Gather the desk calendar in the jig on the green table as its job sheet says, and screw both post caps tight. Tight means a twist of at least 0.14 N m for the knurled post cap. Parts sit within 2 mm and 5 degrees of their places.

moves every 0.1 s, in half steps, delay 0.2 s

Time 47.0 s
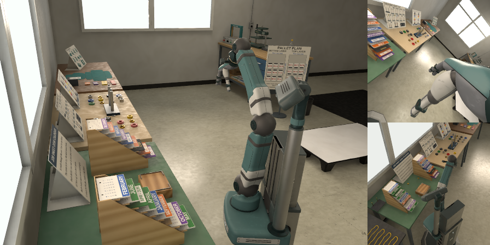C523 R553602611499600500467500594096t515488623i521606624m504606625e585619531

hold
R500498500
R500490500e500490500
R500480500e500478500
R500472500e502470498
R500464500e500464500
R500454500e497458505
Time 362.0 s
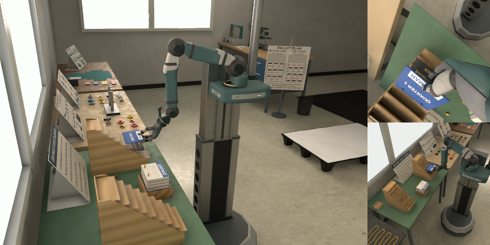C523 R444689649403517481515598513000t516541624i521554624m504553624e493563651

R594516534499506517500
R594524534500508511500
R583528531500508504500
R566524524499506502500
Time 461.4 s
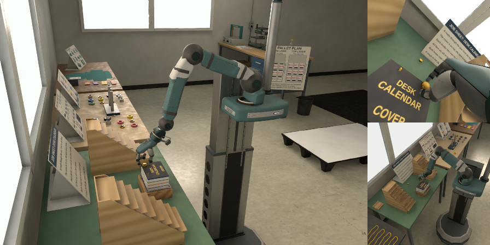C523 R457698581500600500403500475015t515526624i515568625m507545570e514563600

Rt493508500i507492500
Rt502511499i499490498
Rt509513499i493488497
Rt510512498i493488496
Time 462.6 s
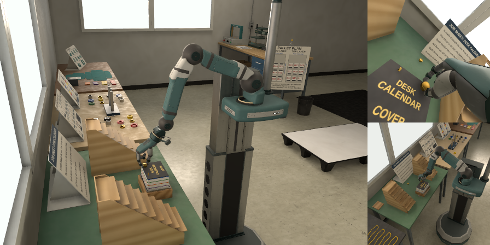C523 R457698581500600500403500475004t504534624i523560625m507545570e514563600

Rt514513497
Rt509497501i499503501
Rt508494501i498506501
Rt506495500i500506500
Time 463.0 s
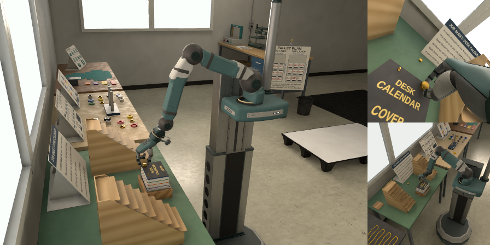C523 R456698581500600500403500475007t508531624i516562625m507545570e513563600

Rt495498500i505502500
Rt488503500i512498500
Rt485507500i514494500
Rt490508500i510492499
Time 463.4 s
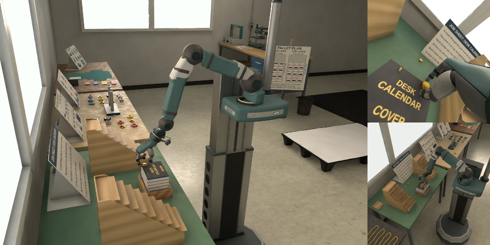C523 R457698581500600500403500475016t514526624i517568625m507545570e514563600

Rt498509500i502491499
Rt507512499i496489497
Rt510513498i493487496
Rt511508499i494491497
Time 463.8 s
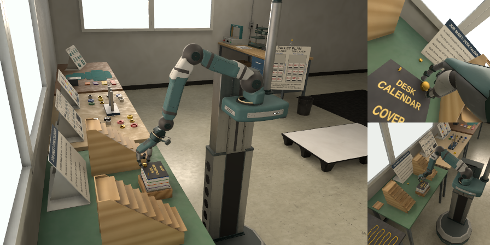C523 R457698581500600500403500475004t500534625i530560625m507545570e514563600

Rt511507499
Rt512507499i495492497
Rt512509498i494492496
Rt513509497i494492496
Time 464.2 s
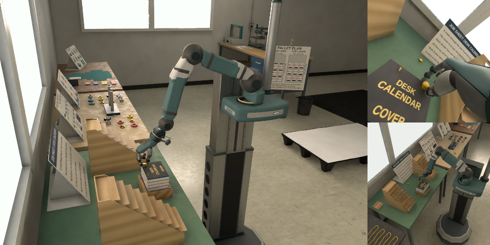C523 R457698581500600500403500475002t503535625i527558625m507545570e514563600

R500500500t513510497i494491496
Rt514511496i495490496
Ri496490496
Rt514513496
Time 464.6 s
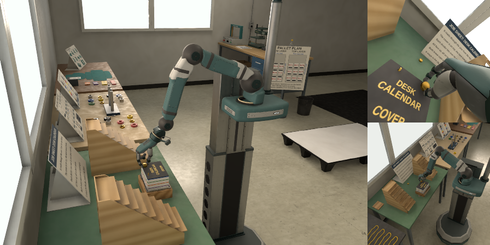C523 R457698581500600500403500475006t505532624i521561625m507545570e513563600

Rt510498500i498502500
Rt508495500i498505500
Rt507495500i498506500
Rt498498500i503503500
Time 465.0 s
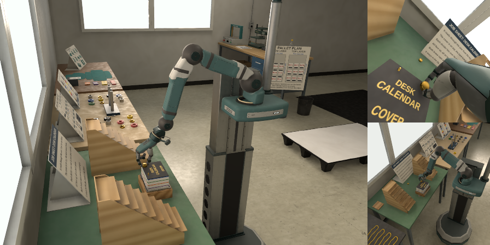C523 R456698581500600500403500475009t509530624i516563625m507545570e513563600

Rt490501500i510500500
Rt485505500i514495500
Rt486508500i512493500
Rt495509500i505492499
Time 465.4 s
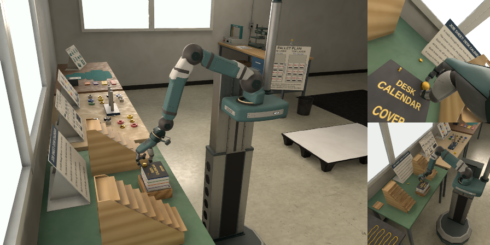C523 R456698581500600500403500475015t511526624i519568625m507545570e514563600

Rt504511500i498490498
Rt510513499i493487497
Rt512508500i494491498
hold
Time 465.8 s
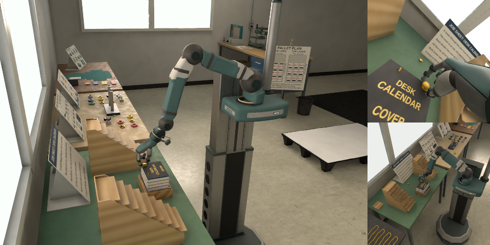C523 R456698581500600500403500475001t500535624i529558624m507545570e513563600

R500500500t511507499i496492497
Rt511508498
Rt511509498i496492496
Rt511509498i495492496
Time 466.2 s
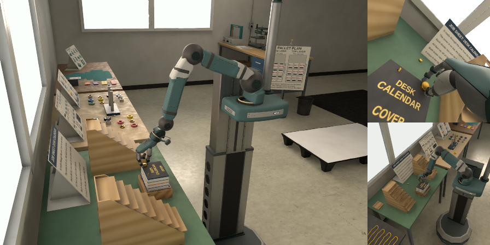C523 R456698581500600500403500475002t503534625i526558625m507545570e514563600

Rt511510497i495492496
Rt512510497
Ri497491497
Rt504499500i499502500
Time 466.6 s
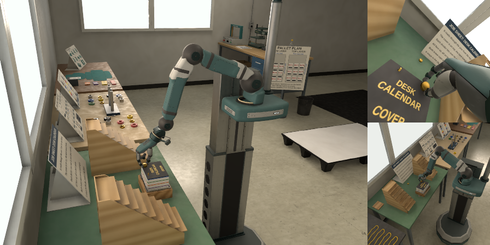C523 R457698581500600500403500475004t504533624i524560625m507545570e514563600

Rt503497500i500505500
Rt502495500i501506500
Rt499497500i502504500
Rt496500500i505500500
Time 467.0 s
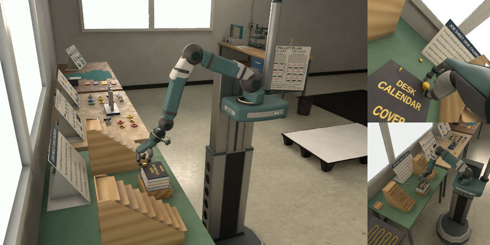C523 R457698581500600500403500475009t506530624i522563625m507545570e514563600

Rt493504500i507496500
Rt493506500i507495500
Rt496506500i503494500
Rt503508500i498492499
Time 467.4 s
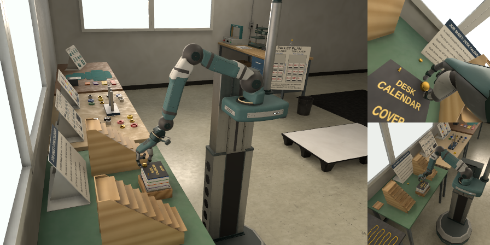C523 R456698581500600500403500475011t503529624i527565625m507545570e514563600

Rt509511499i494489497
Rt511512499i493488496
Rt511508500i495492498
Rt511507500
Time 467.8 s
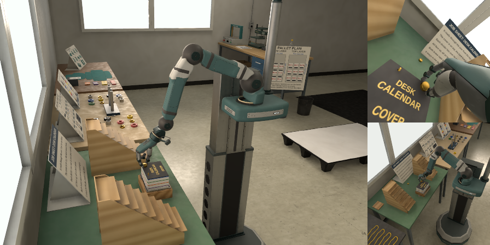C523 R456698581500600500403500475000t501536624i529557625m507545570e513563600

Ri496492497
Rt510508499
hold
Ri496492497
Rt510509498
hold
Rt511509498
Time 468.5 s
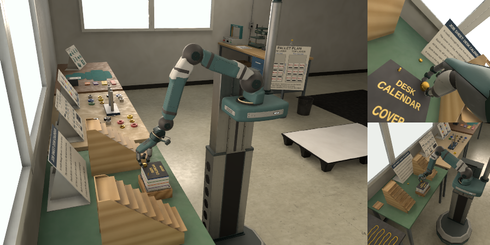C523 R456698581500600500403500475003t503534625i526558625m507545570e514563600

Rt506509499i498492497
Rt501503500i501499499
Rt498497500i504504500
Rt499496500i502505500
Rt504495500i498506500
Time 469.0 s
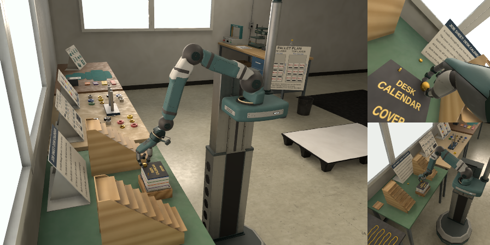C523 R457698581500600500403500475004t503534624i525559625m507545570e514563600

Rt508494500i492506500
Rt511495500i489505500
Rt499500500i501500500
Rt501500500i499500500m500499502
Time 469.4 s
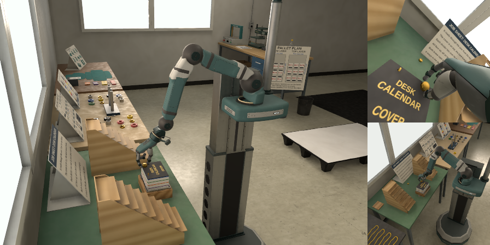C523 R456698581500600500403500475012t506528624i524566625m507545570e513563600

Rt505499500i497501500m499499504
Rm499499504
Rt505507500i496498500
Rt502506500i498497500
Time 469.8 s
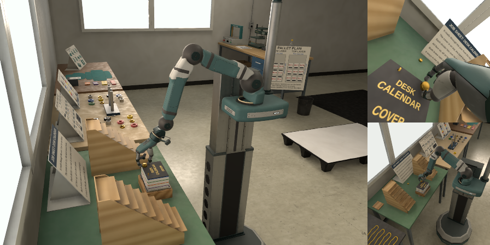C523 R456698581500600500403500475014t509527625i521567625m507544571e514563600

Rt500506500i498496500
Rt500500499i499496500
Ri500495500
Rt501505499i501498500
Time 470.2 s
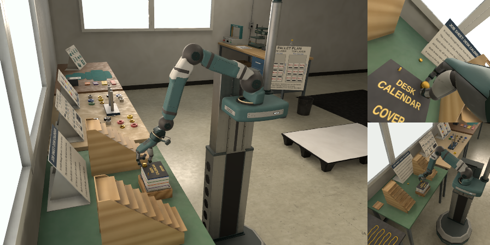C523 R457698581500600500403500475010t515529625i515566625m506544574e513563600

Rt501511498i501495498m500500499
Rt501516497i501491497m500500497
Rt501515496i501489497
Rm500500497
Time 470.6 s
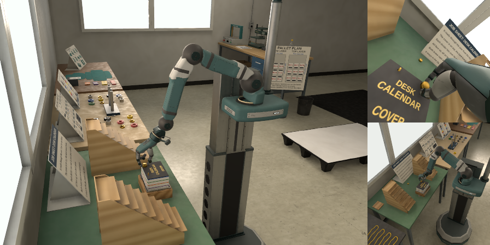C523 R457698581500600500403500475009t515529625i516564626m506544574e513563600

Rm500500497
Rm500500497
Rm500500497
hold
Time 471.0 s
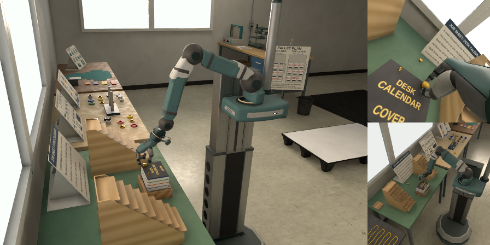C523 R457698581500600500403500475008t515531625i515564625m506544569e514563600

Rm500500497
hold
Rt502513496m500500497
hold
hold
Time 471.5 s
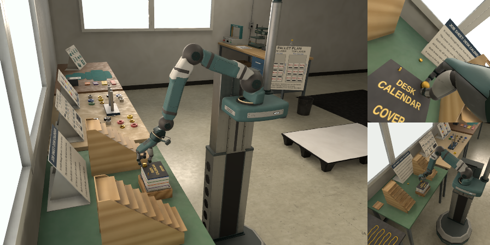C523 R457698581500600500403500475008t515531625i515564625m506544565e514563600

Rm500501498
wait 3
Rt501508498i501492498m500500501
Rt500497500i500503500m500500502
Rt499495500i501505500m500500503
Rt494497500i505504500m500500503
Rt489501500i511499500
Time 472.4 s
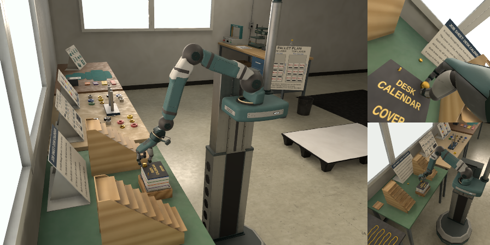C523 R457698581500600500403500475010t515530625i515564625m506545563e514563600

Rt486506500i513495500m500499502
Rt490508500i510493500
Rt497509499i503492499m500500502
Rt506511499i497489498
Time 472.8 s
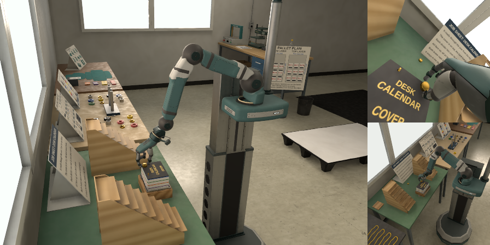C523 R456698581500600500403500475012t504528625i526565626m506545566e514563600

Rt510513499i493487497
Rt512508500i495491498
Ri495492497m500500501
Rt512508498i495492496
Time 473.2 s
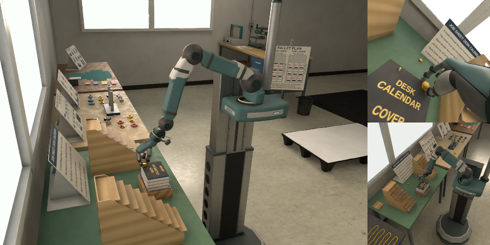C523 R456698581500600500403500475000t501536624i528557625m506544568e513563600

Ri494492496
Rt512509497i494491496
Rt513510497i495491496
Rt513511497i495491496
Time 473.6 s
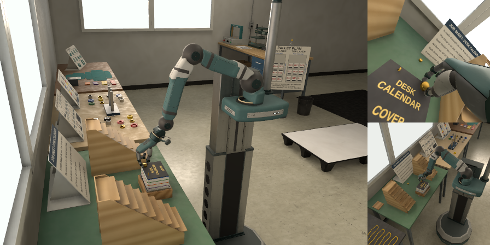C523 R456698581500600500403500475003t503534625i526559625m506544569e514563600

Rt514512496i496490496
hold
Rt509499500i496502500
Rt508496501i498505500
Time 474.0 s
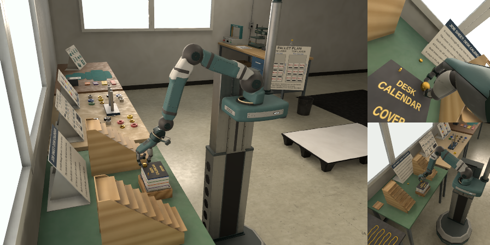C523 R456698581500600500403500474007t505532624i519562625m506544569e514563600

Rt507495501i499506500
Rt500497500i503504500
Rt492500500i509500500
Rt487504500i513496500
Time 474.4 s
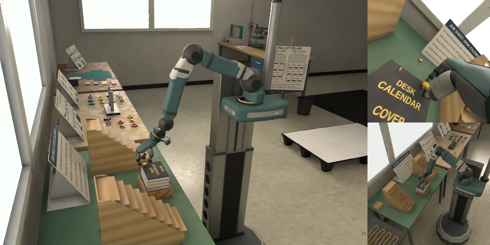C523 R457698581500600500403500475013t514527625i515566625m506545569e514563600

Rt487507500i512493500
Rt494508500i506492500
Rt502511499i498490498
Rt509513499i493487497
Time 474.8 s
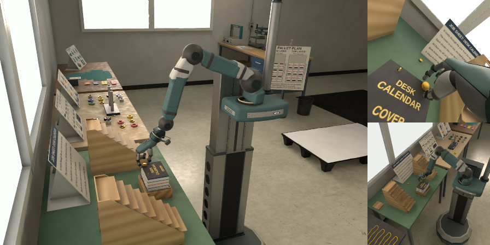C523 R456698581500600500403500475010t502529625i529564625m506545569e514563600

Rt510513498i493488496
Rt511508499i495492497
Rt511508499
Rt512508498i495492496
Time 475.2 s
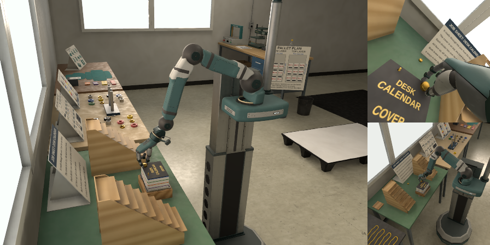C523 R457698581500600500403500475000t502536625i527558625m506545569e514563600

Rt512509498i494492497
Rt513510497i494491496
Rt513511497i495491497
Rt514512496i496490496
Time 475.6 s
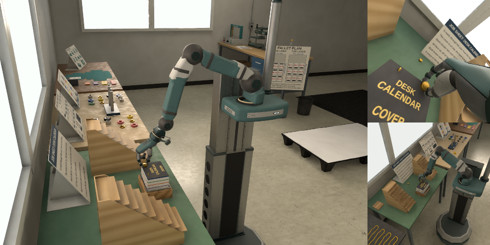C523 R456698581500600500403500475004t504533625i524560625m506545569e513563600

Ri497490496
hold
Rt509497501i498503500
Rt507494500i498506500
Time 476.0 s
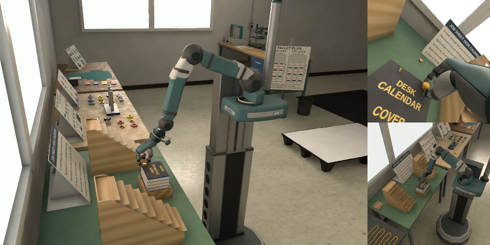C523 R456698581500600500403500474007t506531624i518562626m506545569e513563600

Rt505495500i500505500
Rt496499500i506502500
Rt489503500i512498500
Rt486507500i513494500
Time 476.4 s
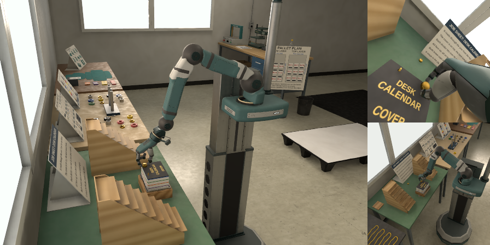C523 R457698581500600500403500475014t514527624i516567625m506545569e514563600

Rt491508500i509493500
Rt499509500i501491499
Rt507512499i495489497
Rt510513498i493487496
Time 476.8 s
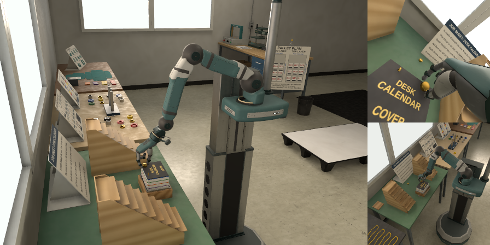C523 R456698581500600500403500475007t500531625i530562626m506545569e514563600

Rt512508500i495491498
Rt511507499i495492497
Rt512508499i495492497
Rt512509498i495492496
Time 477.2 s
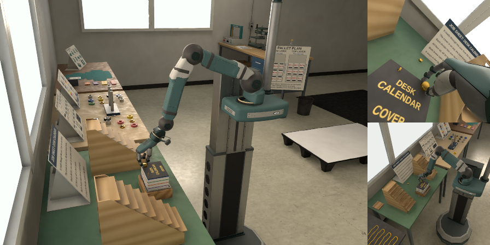C523 R457698581500600500403500475001t502535625i527558625m506545569e514563600

Rt512510497i494491496
Rt513510497i494491496
Rt514511496i495490496
Ri496490496
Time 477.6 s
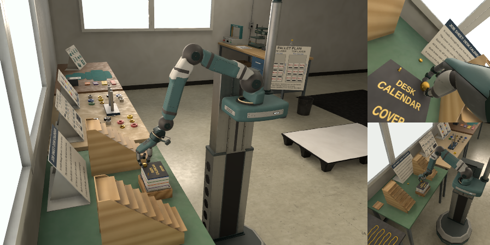C523 R456698581500600500403500475004t504533625i523560625m506545569e514563600

hold
Rt509499501i497503500
Rt507495500i499505500
Ri500506500
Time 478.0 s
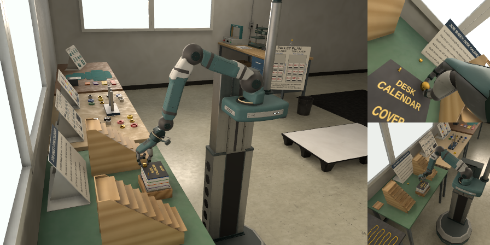C523 R456698581500600500403500475007t507531624i516562625m506545569e513563600

Rt498498500i504503500
Rt491501500i510499500
Rt487505500i513495500
Rt488507500i511493500
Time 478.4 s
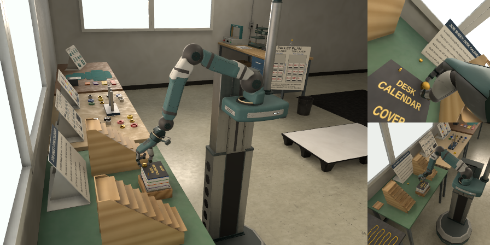C523 R457698581500600500403500475014t514527624i516567625m506545569e514563600

Rt495508500i504492499
Rt504511499i497490498
Rt510513499i493487497
Rt512509500i494491498
